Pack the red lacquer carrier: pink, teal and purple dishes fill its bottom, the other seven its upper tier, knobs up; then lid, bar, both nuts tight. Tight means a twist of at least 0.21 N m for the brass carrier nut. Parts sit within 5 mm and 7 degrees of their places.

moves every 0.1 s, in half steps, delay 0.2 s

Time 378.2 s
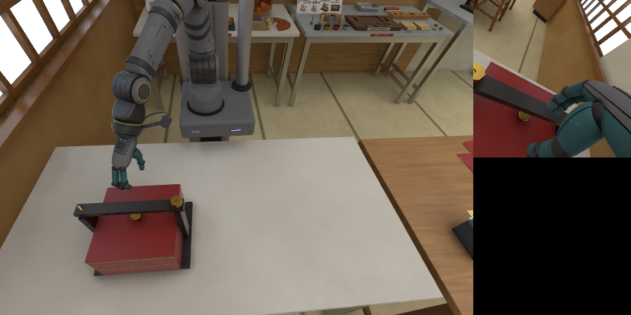C551 R438627338500600502476501403049t512509605i520570605m506570605e471547428

R437572564497410499500
R432584572497402499500
R429590575497398499500
R428596576497396499500
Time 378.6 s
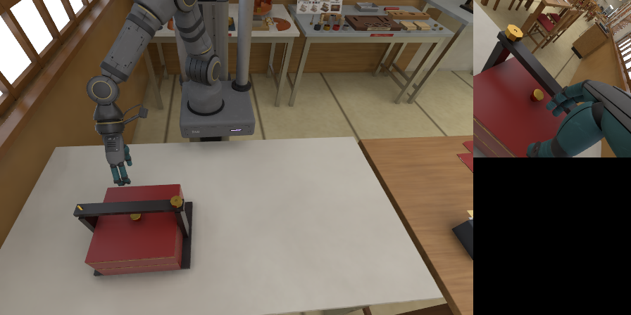C551 R430636347500600502518502402049t512509605i520570605m506570605e465548425

R429604571497396499500
R431616554499396498500
R433626532500398500500
R442628507500408500500
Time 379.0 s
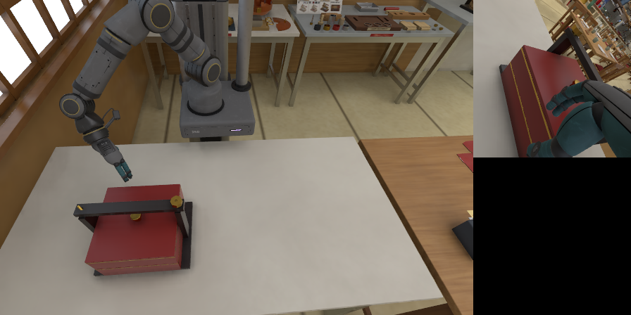C551 R416654360500600500575500434049t512509605i520570605m506570605e445561412

R451620490500422500500
R464596483500440500500
R476568486499458503500
R487538489
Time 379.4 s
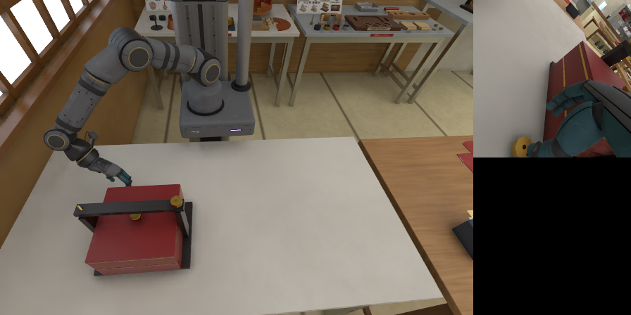C551 R408674360501600500597499476049t512509605i520570605m506570605e432583402

R494516494499490503500
hold
hold
R500500500500500500500
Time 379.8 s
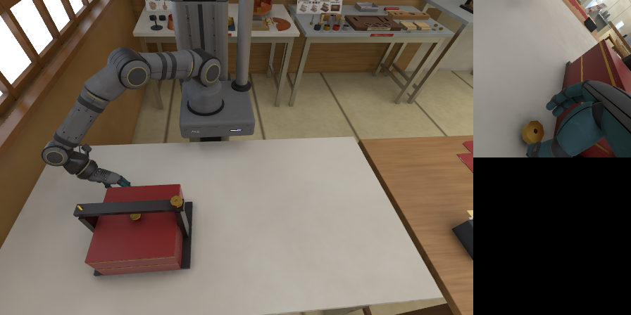C551 R406679359500600500599500486049t512509605i520570605m506570605e431589400

hold
Ri500499500
R502512499t500504499i500495500m500495500
R502530499500502500500
R501540497t500505500i500495500m500495500
R500536500t500504500i500496500m500495500
R500526500t500504500i500496500m500495500
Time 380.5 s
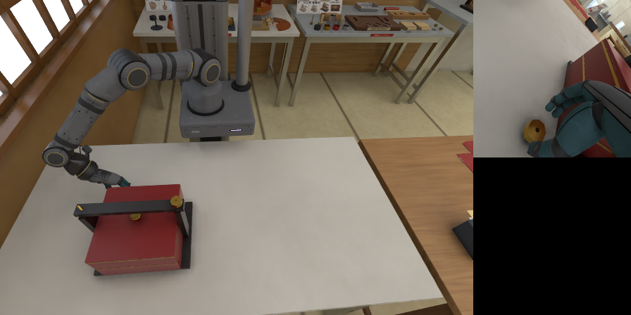C551 R406681359500600500599500485041t513512604i520566605m506566605e430592400

Rt500504500i500496500m500495500
Rt500504500i500496500m500495500
Rt500504500i500496500m500495500
Rt500504500i500496500m500495500
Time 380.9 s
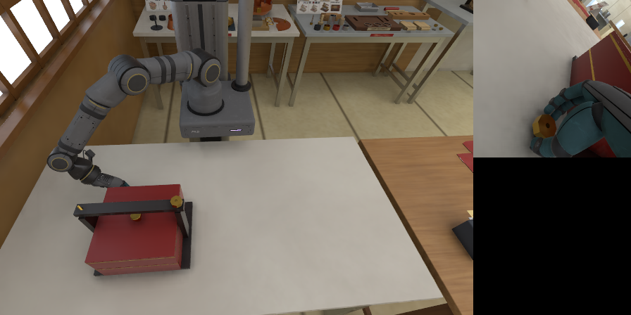C551 R406686359500600500599500485031t513517604i520561605m506560605e429594399

Rt500504500i500496500m500495500
Rt500499500i500496500m500501500
Rt500503499i500499500m500498499
R500496500t501510498i500498499m499495498
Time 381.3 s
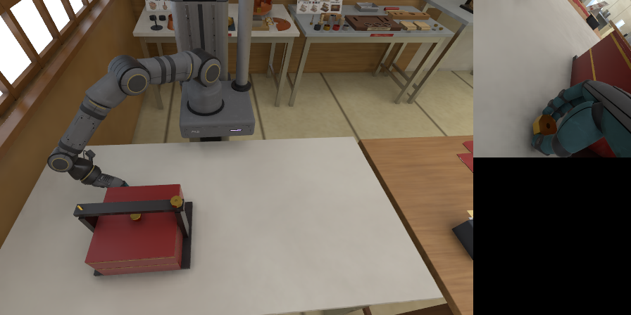C551 R406686359500600500599500485025t513519605i520557605m506556606e429594399

R500492500t501513497i500497499m499494498
R500474500t501510498
R502448499t500510498i499496499m500494498
R500412500
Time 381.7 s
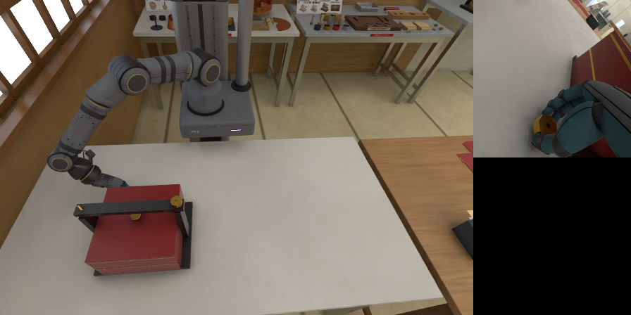C551 R406685359500600500599500485023t513521604i520556605m505556605e430593400

R501374502t500511498i499495499m500493498
R501348502t500513497i499494499m500492498
R500332500t500514496m500492497
R502336499t500515496i499493498m500491497
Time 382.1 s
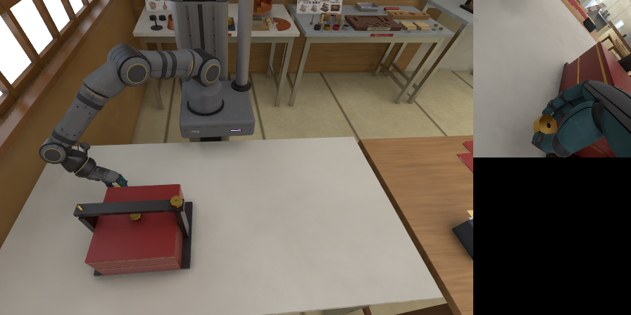C551 R406670359500600500599500485022t513521604i520556605m505556605e433582403

R502350499e530446518
R502378499
R502410499
R501442497
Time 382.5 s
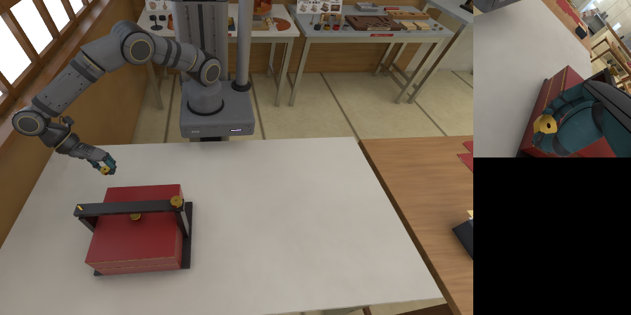C551 R406644359500600500599500485022t513521604i519555605m505556605e438571406

hold
hold
hold
hold
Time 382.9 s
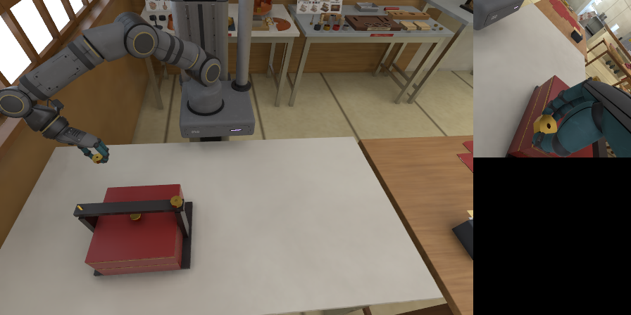C551 R406634358500600500599500485022t513521604i519555605m505556605e439570407

B501499500
B510495500
B524489500
B537483500
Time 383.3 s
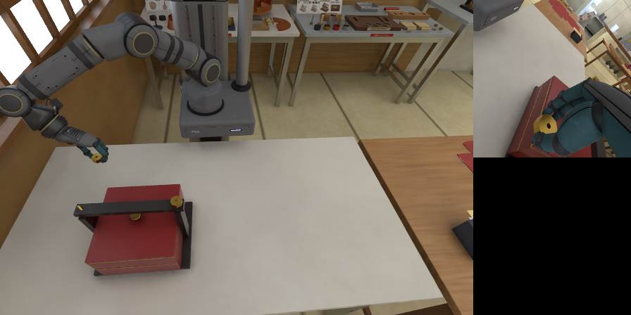C551 R405634358500600499599500485022t513521604i519555605m505556605e438570405

B544479500
Rt499515496 B544479501
R499498503 B537482501
B525488500
